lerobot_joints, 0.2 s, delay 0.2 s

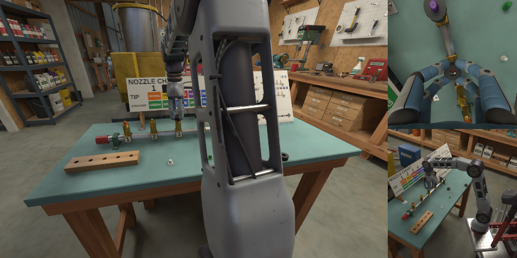R joints 30 17 90 -1 73 -162, 782 -272 114, -1 -1 -100, -67 75 0, 10, tips 19 -12 146, 18 13 146, -18 13 146, -18 -12 146. Torso joints 225. Base. Head -47 27. Camera 312 123 366, 61 -65 -46, -73 -68 0
{"j1.pos": 30.1, "j2.pos": 17.4, "j3.pos": 89.7, "j4.pos": -0.9, "j5.pos": 73.0, "j6.pos": -161.6, "grip.pos": 8, "thumb_x.pos": 18.6, "thumb_y.pos": -12.3, "thumb_z.pos": 145.6, "index_x.pos": 18.4, "index_y.pos": 13.3, "index_z.pos": 145.7, "middle_x.pos": -18.4, "middle_y.pos": 13.1, "middle_z.pos": 146.0, "ring_x.pos": -18.4, "ring_y.pos": -12.0, "ring_z.pos": 145.6, "t1.pos": 224.6, "forward.pos": 0.0, "left.pos": 0.0, "turn_left.pos": 0.0, "pan.pos": -46.8, "tilt.pos": 27.5}

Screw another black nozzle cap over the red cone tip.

{"j1.pos": 30.1, "j2.pos": 17.7, "j3.pos": 90.5, "j4.pos": -1.0, "j5.pos": 71.9, "j6.pos": -161.6, "grip.pos": 0, "thumb_x.pos": 18.6, "thumb_y.pos": -3.9, "thumb_z.pos": 142.3, "index_x.pos": 19.4, "index_y.pos": -0.8, "index_z.pos": 140.4, "middle_x.pos": -17.4, "middle_y.pos": -1.1, "middle_z.pos": 140.6, "ring_x.pos": -17.4, "ring_y.pos": 3.0, "ring_z.pos": 138.7, "t1.pos": 224.6, "forward.pos": 0.0, "left.pos": 0.0, "turn_left.pos": 0.0, "pan.pos": -46.8, "tilt.pos": 27.5}
